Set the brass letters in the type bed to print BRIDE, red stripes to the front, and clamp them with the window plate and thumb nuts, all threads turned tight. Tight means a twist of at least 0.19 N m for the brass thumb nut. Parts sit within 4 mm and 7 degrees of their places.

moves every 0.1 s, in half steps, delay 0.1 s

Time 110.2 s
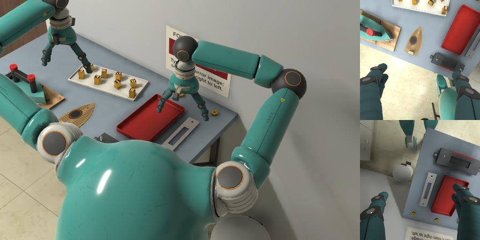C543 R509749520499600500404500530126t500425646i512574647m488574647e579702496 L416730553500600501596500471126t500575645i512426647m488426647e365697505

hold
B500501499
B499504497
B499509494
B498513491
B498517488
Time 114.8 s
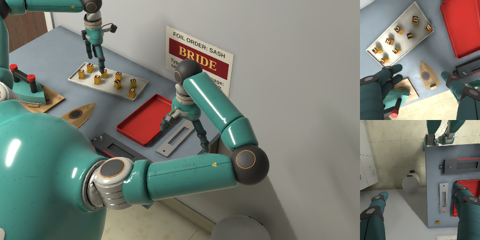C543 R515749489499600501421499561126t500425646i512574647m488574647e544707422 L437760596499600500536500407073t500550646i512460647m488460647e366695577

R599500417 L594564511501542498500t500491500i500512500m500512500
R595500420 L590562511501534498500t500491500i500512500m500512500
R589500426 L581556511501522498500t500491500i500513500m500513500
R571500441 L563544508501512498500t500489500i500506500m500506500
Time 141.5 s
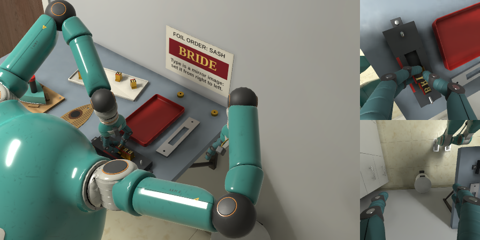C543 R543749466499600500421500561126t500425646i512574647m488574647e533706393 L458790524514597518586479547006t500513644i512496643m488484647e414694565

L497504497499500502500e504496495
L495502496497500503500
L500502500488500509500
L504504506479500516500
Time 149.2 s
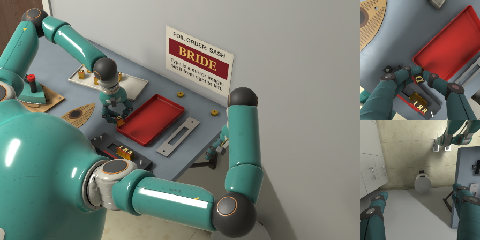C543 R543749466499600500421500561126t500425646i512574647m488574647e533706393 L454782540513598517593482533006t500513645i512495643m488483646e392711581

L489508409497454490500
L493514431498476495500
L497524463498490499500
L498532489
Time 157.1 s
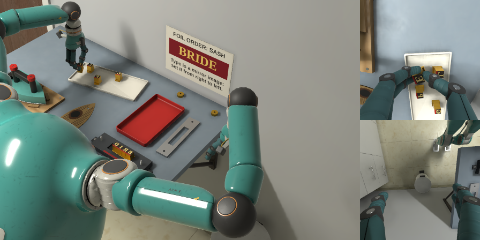C543 R543749466499600500421500561126t500425646i512574647m488574647e533706393 L406787630500600500548500588007t500513644i512495643m488484647e351719581

L516472463500502500500
L529472432503506499500
L539484406503510497500e477476487
L545492389505516498500
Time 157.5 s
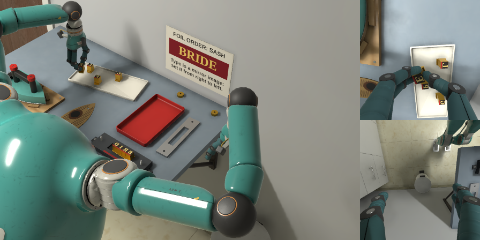C543 R543749466499600500421500561126t500425646i512574647m488574647e533706393 L412782617501600502552498586007t500513644i512495642m488484647e347715579

L548496381506522496500
L548500379506524496500
L550500382508524496500
L550500382508524496500
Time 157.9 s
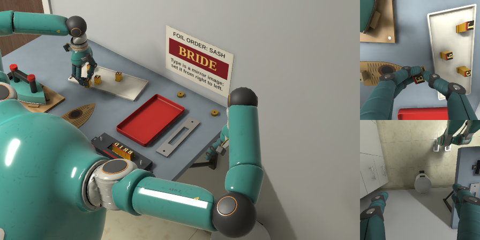C543 R543749466499600500421500561126t500425646i512574647m488574647e533706393 L423782591505600508565491575007t500513644i512495642m488484647e347714579

L550500380508524496500e539494514
L548500381508522496500e558490515
L548500381508522496500
L550498382510524497500i500500501m500517493
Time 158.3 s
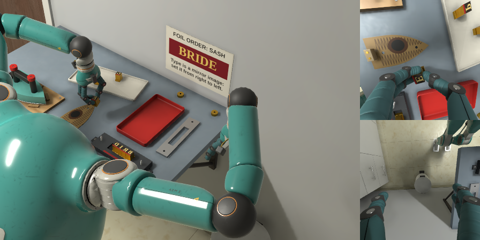C543 R543749466499600500421500561126t500425646i512574647m488574647e533706394 L433782568509599513576485564007t500513644i512495642m488484647e359712582

L549500384509522499500
L548500386507518498500e630494501
L545504389506514500500i500501499e636492490
L537510411504508499500e614498484
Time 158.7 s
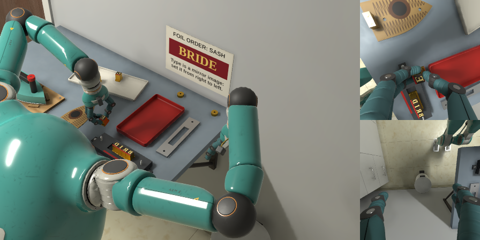C543 R543749466499600500421500561126t500425646i512574647m488574647e534706394 L445782540513598518585480549007t500513644i512494643m488484647e387711582

L528514436501504498500
L513528464
L504532489
L500522500
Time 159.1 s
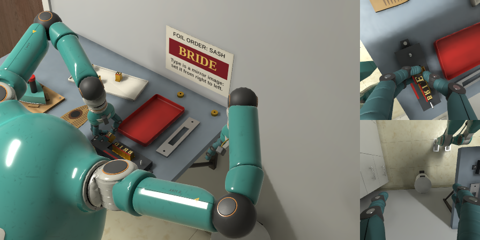C543 R543749466499600500421500561126t500425646i512574647m488574647e534706394 L449786530514597518585479547007t500513644i512495643m488484647e400715580

hold
hold
L500500500
L503502497
L506506496500498500500
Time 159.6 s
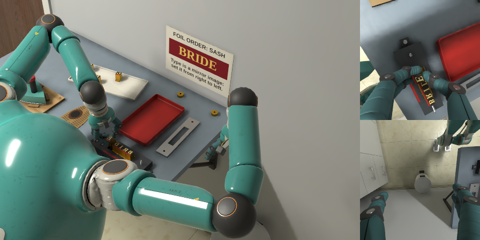C543 R543749466499600500421500561126t500425646i512574647m488574647e533706393 L449788530514597518585479548007t500513644i512495643m488484647e400716580

L506508496
L503508497
L501508498
L501506498
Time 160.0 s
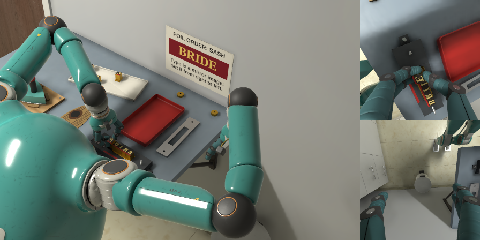C543 R543749466499600500421500561126t500425646i512574647m488574647e534706394 L450790530514597518585479548007t500513644i512495643m488484647e402717580

L499504497499500502500
L498502495497500503500
L497502497491500507500
L503502503482500515500
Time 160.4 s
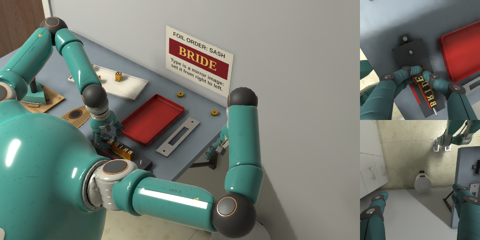C543 R543749466499600500421499561126t500425646i512574647m488574647e533706394 L449791529511598515586483549007t500513644i512495643m488484647e402718580

L507504509477500517500t500490497m500518493
L507506509477500515500
L508506507481500512500e490510505
L505506504488500509500e495502502
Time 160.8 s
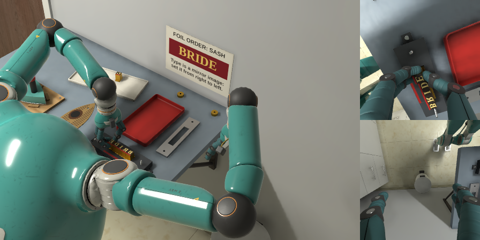C543 R543749466499600500421500561126t500425646i512574647m488574647e534707394 L450793531499600499587501550007t500513645i512495643m488484647e398721582

L503504503
L502502501
hold
hold
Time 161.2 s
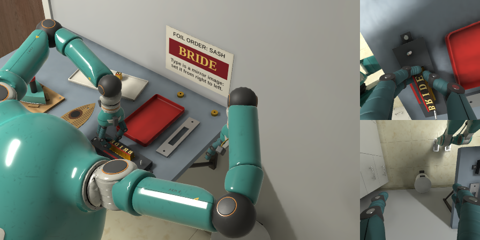C543 R543749466499600500421500561126t500425646i512574647m488574647e533706393 L450793531497600497587504550007t500513645i512495643m488484647e398721582

L500502500t500492497i500501500m500515495
R500500500 L497500501t500497499m500505498
Lt500501500i500499500m500499500
Lt500502500i500497500m500498500
L500498500t500503500i500496500m500497500
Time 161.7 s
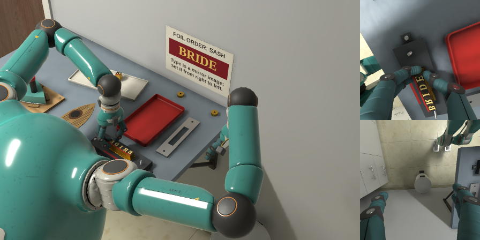C543 R543749466499600500421499561126t500425646i512574647m488574647e533706393 L450793531497600497587504550010t500515645i512494643m488482647e398721582

L500492500t500504500i500495501m500496500
L500480500
L504472501t500504500i500493502m500498500
L525472507500506500500t500512500i500483502m500491499
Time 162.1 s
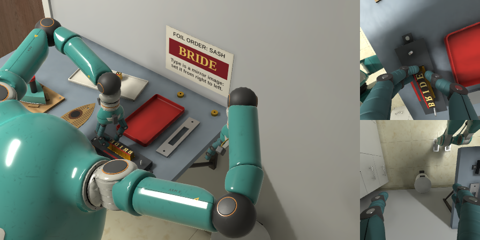C543 R543749466499600500421500561126t500425646i512574647m488574647e533706393 L450789531497600498587503550019t500519645i512489644m488478647e398719582

L550476514500516500500t500518500i500477502m500486499
L581486523499538497500i500481502
L604492530499562497500
L616498532499578496500t500503500m500497500
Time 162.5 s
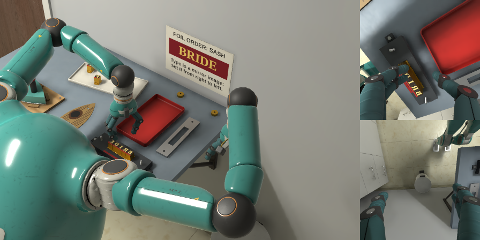C543 R543749466500600500421500561126t500425646i512574647m488574647e534706394 L467786536497600498597503524053t500536645i512467646m488465646e407720578

L622500534499584496500i500497500
L621504536499586496500
L618506533500582494500i500499500
L604518530502566494500
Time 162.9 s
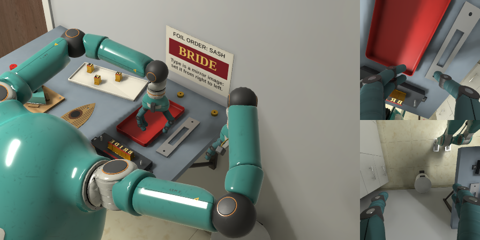C543 R543749466500600500421500561126t500425646i512574647m488574647e534706394 L492786543498600498593501463055t500537645i512464647m488464646e424724569

L587530525502548494500
L554540515501528496500
L525542507
L508526503
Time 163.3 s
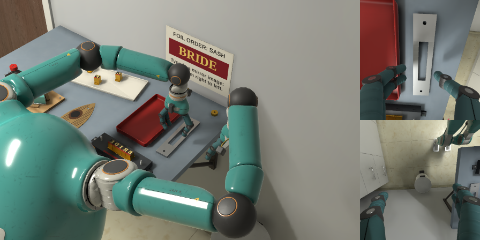C543 R543749466499600500421500561126t500425646i512574647m488574647e534706394 L505794547499600499582501443055t500537645i512464647m488464646e433730561

hold
L500500500501500498500
L500502500
L502504501
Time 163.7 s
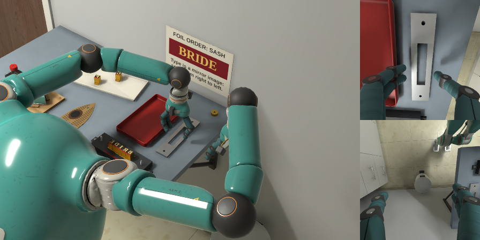C543 R543749466499600500421499561126t500425646i512574647m488574647e533706393 L505795547500600500582500443055t500537645i512464647m488464646e433730561

L507512505501498498500
L512522509501496498500
L511526506
L504522501t500496500i500504500m500504500
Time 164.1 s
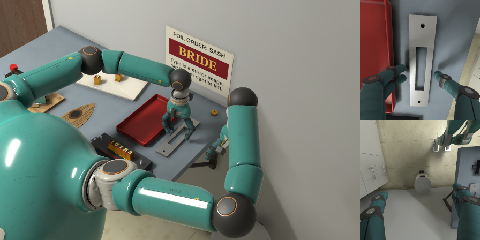C543 R543749466499600500421500561126t500425646i512574647m488574647e533706393 L507799548500600500583500444055t500537645i512464647m488464646e434733560

L500512500t500494500i500505500
L500506500t500497500i500503500m500503500
Lt500494499i500505499m500504499
Lt500486497i500512498m500511498
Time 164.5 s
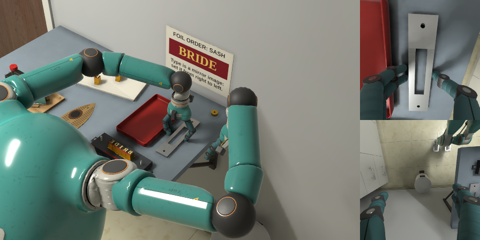C543 R543749466500600500421500561126t500425646i512574647m488574647e533706393 L507800549500600501583500444046t500531645i512467646m488469646e434733560

Lt500477493i500520496m500518496
Lt500476492i500520496m500521495
Lt500475491i500521495m500523494
hold
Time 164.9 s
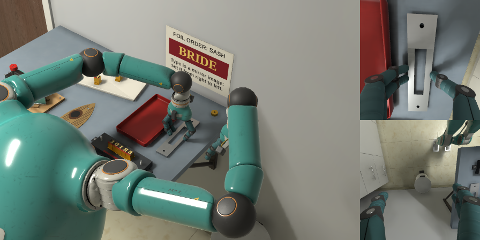C543 R543749466499600500421500561126t500425646i512574647m488574647e533706393 L507800549501600500583500444040t500527644i512471646m488471646e434733560

L500504500
L498502499t500484495i500515497m500515497
L499496497
L499484497t500483494i500513497m500513497
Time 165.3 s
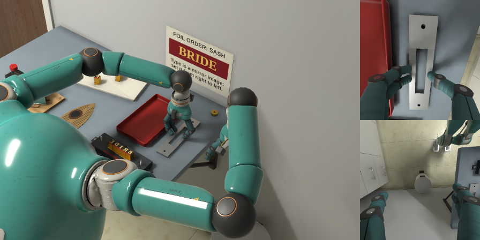C543 R543749466499600500421499561126t500425646i512574647m488574647e534706394 L507799549500600500583500444030t500523644i512476645m488476645e434733560

L500472500t500482493i500514496m500514496
L500476500
L500490500t500481492i500515495m500515495
hold
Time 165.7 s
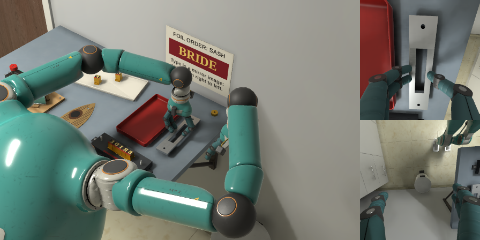C543 R543749466499600500421499561126t500425646i512574647m488574647e533706393 L507795548500600500583500444030t500523644i512476646m488476646e434731560

hold
hold
L500484500
L496466499500496500500
L482452491500486500500
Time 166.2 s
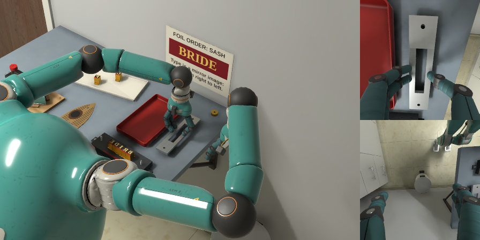C543 R543749466499600500421499561126t500425646i512574647m488574647e533706393 L507793548501600500583500444030t500523644i512476646m488476646e434729561

L464450482500470500500
L440460472499442502500e460462534
L422474463499418502500
L413486459501408503500
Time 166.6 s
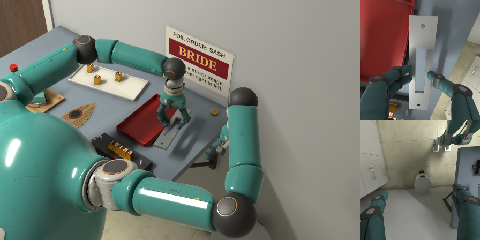C543 R543749466499600500421499561126t500425646i512574647m488574647e534707394 L497784544501600500597499474030t500523644i512476646m488476646e425721568

L411494459501404503500
L410500456499402502500
L410500456497402501500
L411502457499412502500
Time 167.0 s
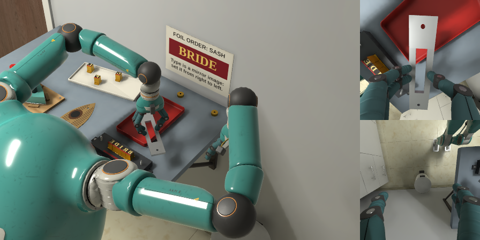C543 R543749466499600500421499561126t500425646i512574647m488574647e533707393 L476782533501600501585499552030t500523644i512476646m488476646e414717574

L413504458499428502500
L428506465499452502500
L454512479499478502500
L478514490
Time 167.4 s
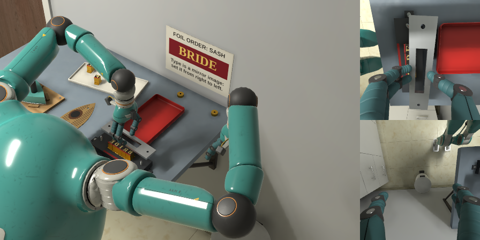C543 R543749466499600500421499561126t500425646i512574647m488574647e533707393 L461784526501600501561499579030t500523644i512476646m488476646e408715577

L493508495497498501500
hold
hold
hold
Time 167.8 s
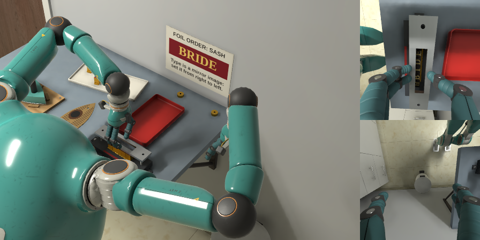C543 R543749466499600500421500561126t500425646i512574647m488574647e534707394 L460785525501600500560500580030t500523644i512476646m488476646e407716577

L499502497
L496504494499502502500
L493506491
L493504491
L495504496
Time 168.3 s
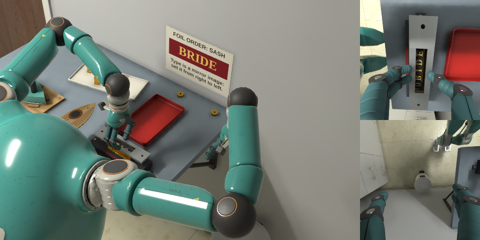C543 R543749466499600500421500561126t500425646i512574647m488574647e534707394 L459786524500600499560501580030t500523644i512476646m488476646e408716577

L498506499
L500508500
L501508498
L500508500
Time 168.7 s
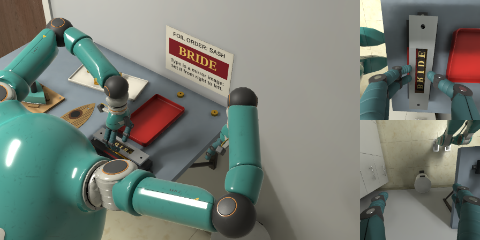C543 R543749466499600500421500561126t500425646i512574647m488574647e534707394 L458788524500600499560501580030t500523644i512476646m488476646e408717577

L500508500
L500508500
L500510500
L500510500
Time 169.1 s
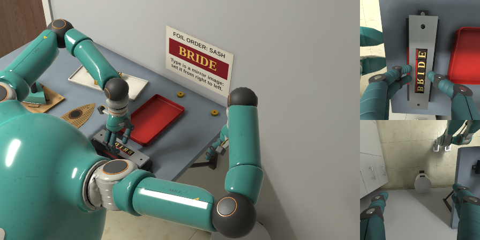C543 R543749466499600500421500561126t500425646i512574647m488574647e534707394 L458790524500600499560501580030t500523644i512476646m488476646e409719577

L500510500
L500510500
L500510500
L500510500
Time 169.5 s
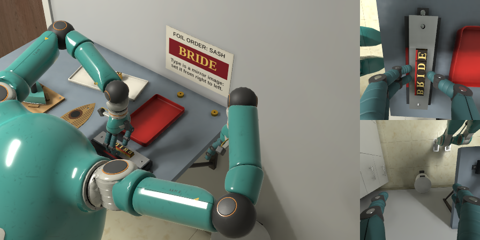C543 R543749466499600500421499561126t500425646i512574647m488574647e534707394 L458792524500600499560501580030t500523644i512476646m488476646e409720578

L500510500
hold
hold
L500500500
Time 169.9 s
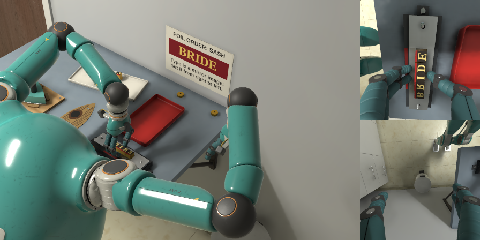C543 R543749466499600500421499561126t500425646i512574647m488574647e533707394 L458793524500600499560501580030t500523644i512476646m488476646e409721578

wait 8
Lt500484494i500513496m500513496
L500502500t500495498i500503498m500504498
L500504500t500508501i500493500m500493500
Lt500513502i500489501m500489501
Lt500516503i500488502m500488502
Lt500515502i500493501m500492501
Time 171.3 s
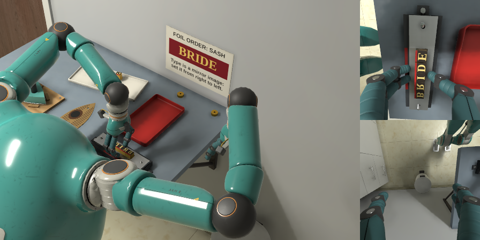C543 R543749466499600500421500561126t500425646i512574647m488574647e534707394 L458794524500600499560500580044t500530645i512469646m488469646e409721578

Lt500507500i500498500m500497500
Lt500500499m500500499
Lt500497500m500501500
hold
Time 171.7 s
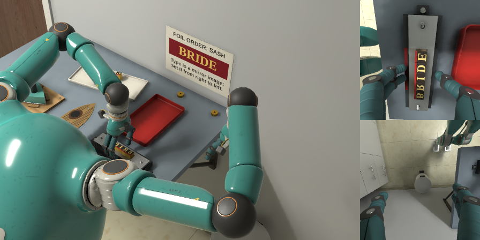C543 R543749466499600500421499561126t500425646i512574647m488574647e534707394 L458794524500600499560501580056t500538645i512465647m488465646e409721578

hold
L502498501
L500496500
L500494500
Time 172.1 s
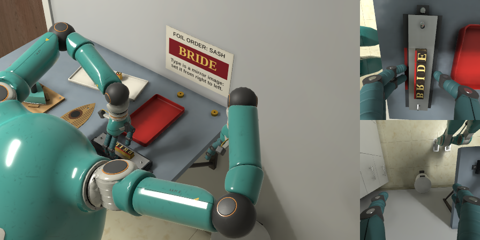C543 R543749466499600500421499561126t500425646i512574647m488574647e534707394 L458794524500600499560501580054t500536646i512465647m488465647e409721578

L500486500
L500474500
L500464500
L500458500
